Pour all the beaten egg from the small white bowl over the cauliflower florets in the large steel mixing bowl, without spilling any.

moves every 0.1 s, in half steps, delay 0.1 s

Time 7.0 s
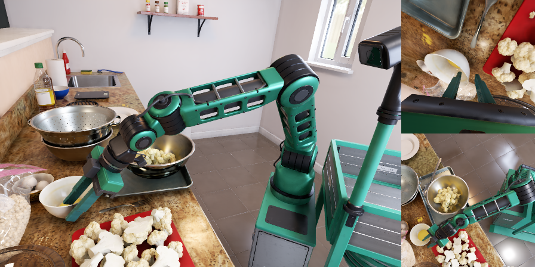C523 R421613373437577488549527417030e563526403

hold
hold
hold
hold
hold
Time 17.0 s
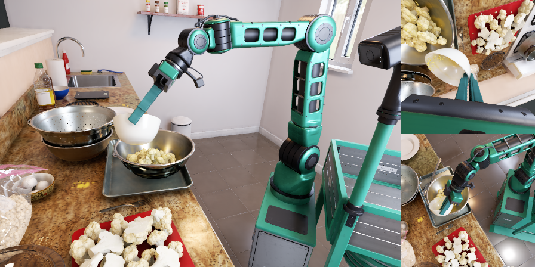C523 R455562403446575461517465408006e594497459

R455520444530484510500
R451526445530484512500
R449534447530484512500
R448544449530484512500e428538424
R448554451528482514500
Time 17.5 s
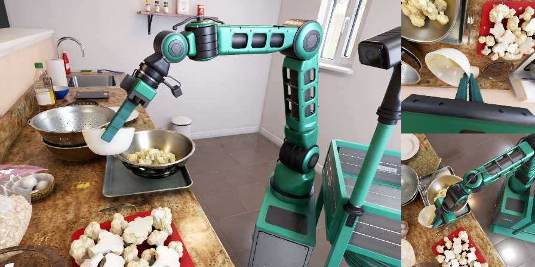C523 R441569388445580475534495406006e578502444

R448568453529482516500
R450576463526486514500
R457584470522488513500
R462590476518490511500
R470590478
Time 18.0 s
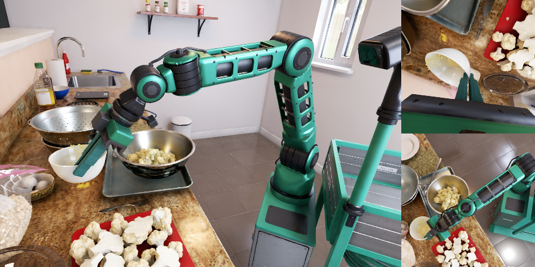C523 R426591376438577487548524416006e564514423

R475586484
R487568492
R495554495
R500534498
R502524500
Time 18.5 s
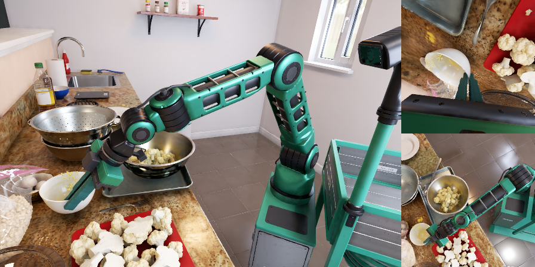C523 R421610373437577488548527417006e558520418

R504510499
hold
hold
hold
R504502499500500500535
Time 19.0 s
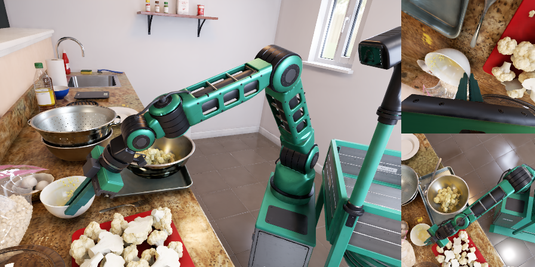C523 R421613373437576488548527417006e557521417

hold
hold
R502502500
hold
hold
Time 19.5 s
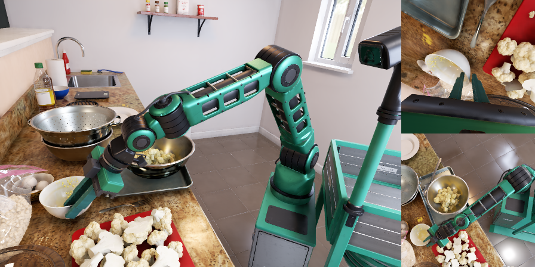C523 R421613373437576488548527417041e557521417

hold
R512486500
R523472503
R533452503e512488510
R541438506502500500540e521482515
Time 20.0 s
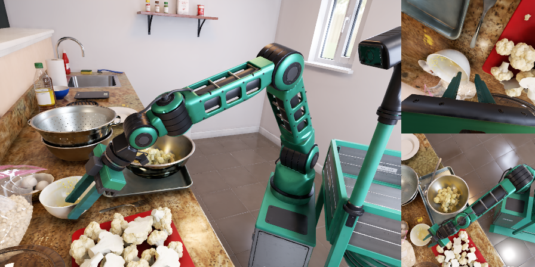C523 R423611373437576488548527417041e559519418

R546424507502500500540e526478522
R543420505500500500540e524478525
R541416506500500500540e522480525
R537422504500500500540e516486522
R529432504500500500532
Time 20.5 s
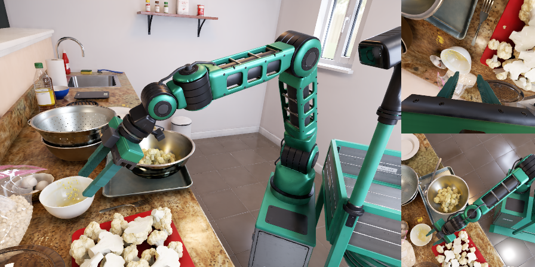C523 R435589376437576488549528417081e574509426

R523446503
R512468502
hold
hold
R504498497
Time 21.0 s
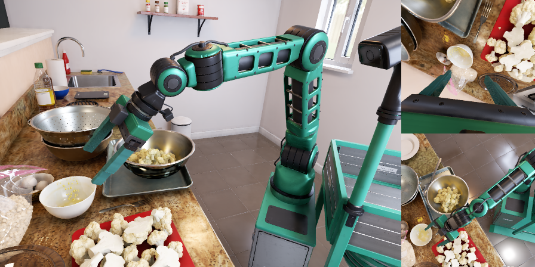C523 R438580376437576488549527417103e576507429

hold
hold
hold
hold
hold
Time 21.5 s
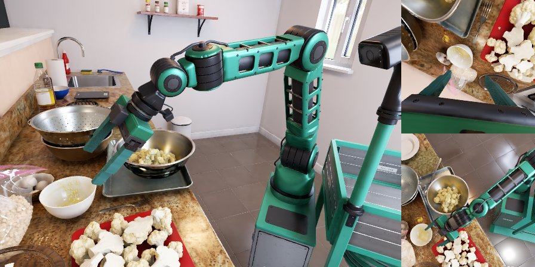C523 R438580376437576488549527417103e577507429

R502498500
hold
hold
hold
hold
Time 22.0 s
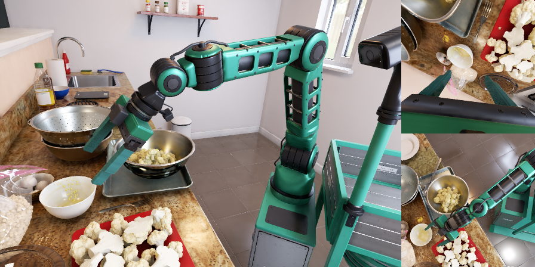C523 R438580376437576488549527417103e576507429

hold
hold
hold
hold
hold
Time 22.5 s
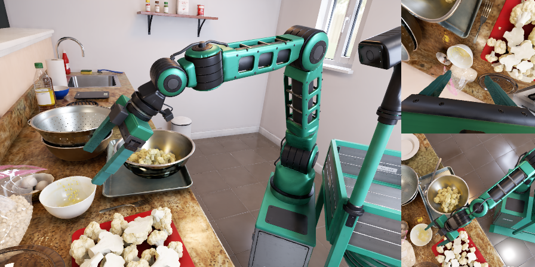C523 R438580376437576488549527417103e576507429

hold
hold
hold
hold
hold
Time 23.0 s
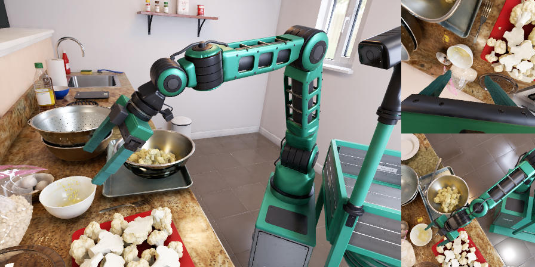C523 R438580376437576488549527417103e576507429

hold
hold
hold
hold
hold
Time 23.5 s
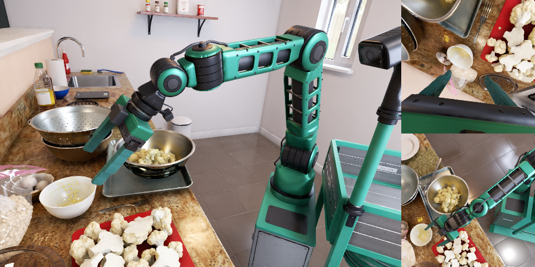C523 R438580376437576488549527417103e576507429

done
